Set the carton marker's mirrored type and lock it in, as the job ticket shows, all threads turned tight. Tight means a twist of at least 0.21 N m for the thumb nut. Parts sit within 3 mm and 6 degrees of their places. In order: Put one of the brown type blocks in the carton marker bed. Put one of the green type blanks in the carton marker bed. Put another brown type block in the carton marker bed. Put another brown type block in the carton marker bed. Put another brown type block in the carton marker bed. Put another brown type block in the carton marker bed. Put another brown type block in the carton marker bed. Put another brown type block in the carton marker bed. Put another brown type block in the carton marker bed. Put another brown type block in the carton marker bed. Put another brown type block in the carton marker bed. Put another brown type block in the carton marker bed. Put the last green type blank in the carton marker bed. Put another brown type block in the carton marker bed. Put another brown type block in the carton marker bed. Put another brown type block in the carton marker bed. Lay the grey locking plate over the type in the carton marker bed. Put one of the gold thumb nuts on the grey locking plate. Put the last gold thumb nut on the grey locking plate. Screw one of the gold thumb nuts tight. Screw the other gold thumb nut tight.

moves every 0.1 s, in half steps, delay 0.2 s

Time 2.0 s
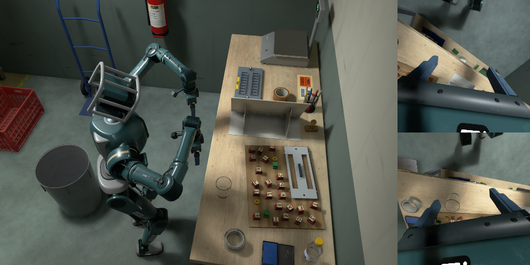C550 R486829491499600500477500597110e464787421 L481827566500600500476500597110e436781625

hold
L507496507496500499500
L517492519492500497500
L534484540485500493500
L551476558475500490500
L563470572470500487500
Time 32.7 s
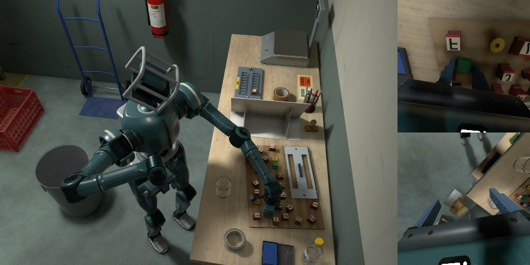C550 R454810424500600500573500568110e382767409 L574886444500600500524500597039e541822511

hold
hold
hold
hold
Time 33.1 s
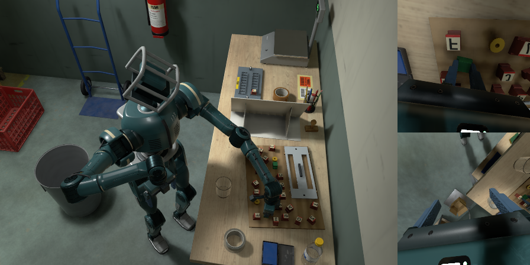C550 R454810424500600500573500568110e382767409 L574887444500600500524500597025e541822510

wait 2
L500484500
L500466500
L500440502
L499424508
L502412524500504500500
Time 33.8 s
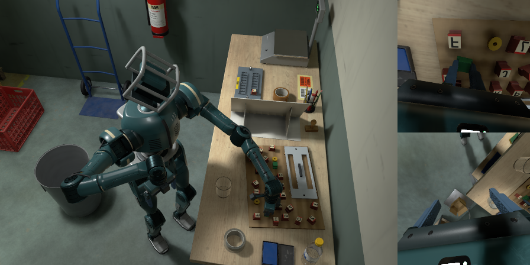C550 R454810424499600500573500568110e382767409 L573882444500600500524500597025e542821511

L505410542500508500500
L505420561500510500500e543476569
L507426571500512500500e540476575
L506430579502514500500e534480577
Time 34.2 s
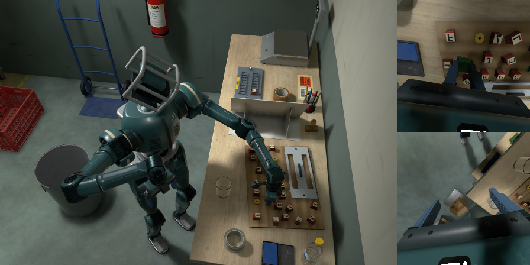C550 R454810424500600501573500568110e382767409 L574864450500600500528500596025e549816519

L506430577502514502500e527480570
L506430577502514502500e523474570
L506432575500514500500e521464568
L507434573500512500500e517456569
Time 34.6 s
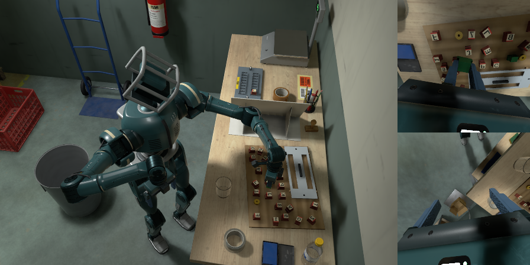C550 R454810424500600501574500568110e382767409 L575849465500600500537500593025e556812535

L505442567502512500500e511452563
L502456550502508502500e506456549
L502470532502506502500e504468532
Re500498502 L501486516e501482516
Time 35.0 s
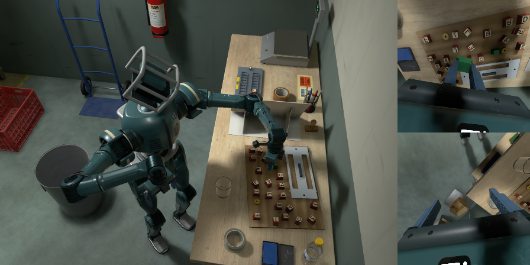C550 R454810424500600500573500568110e382767409 L576837479501600500544500590025e560803549

L502494504
hold
hold
L500500500 B500500501
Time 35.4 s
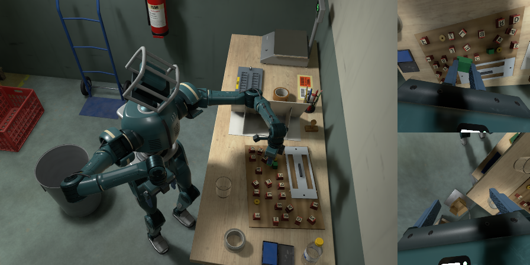C550 R454810424499600501574500568110e382767409 L576833483500600500547500588025e560798553

B498504509
B493512523
L502502504498500500500 B488520539
B483526552
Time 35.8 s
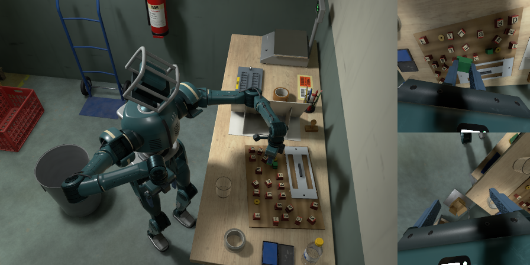C550 R456810425500600501572500569110e383767410 L577833486500600501545499589025e560798554

B481530559
B480531562
B482529558
B485525549
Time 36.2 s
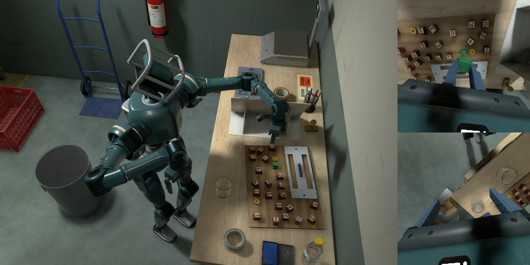C550 R474810443499600500561500579110e402767415 L585833522500600500531500595025e557799584

L499498497 B489518536
B494509519
hold
hold
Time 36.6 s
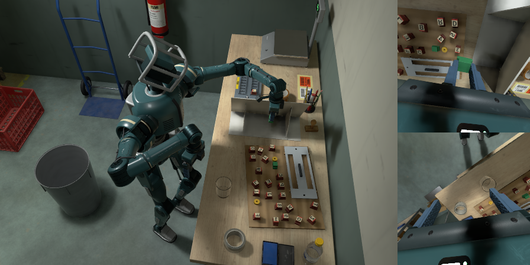C550 R487810461499600500550501586110e422767424 L587833553500600499519501598025e551799614

hold
hold
hold
hold
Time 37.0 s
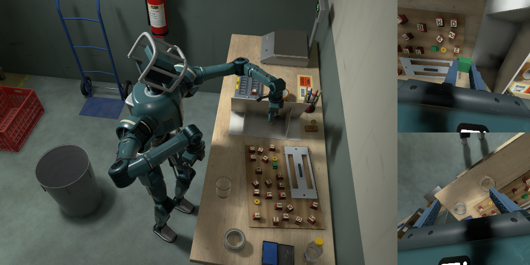C550 R487810460499600500550500586110e422767425 L587833552500600500519500598025e550798615

hold
L505486510500504500500
L508470524500510500500
L513448544500518500500e490466524
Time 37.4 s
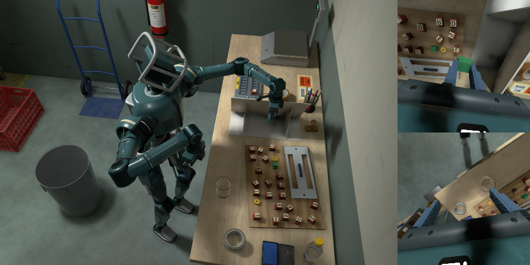C550 R487810460499600500550500587110e422767425 L587833553500600500519500598025e550798615

L516434558500524500500e485448533
L518424574500530500500e480442539
L515430583502532501500e477454542
L507456597502536501500e471480557
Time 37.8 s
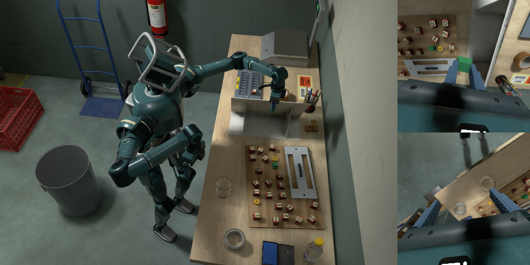C550 R487810460499600500550500587110e422767425 L589822562500600499532501595025e548792619

L498484604500538500500e467504569
L489508610500538500500
L484522607502536501500
L480536606502536501500
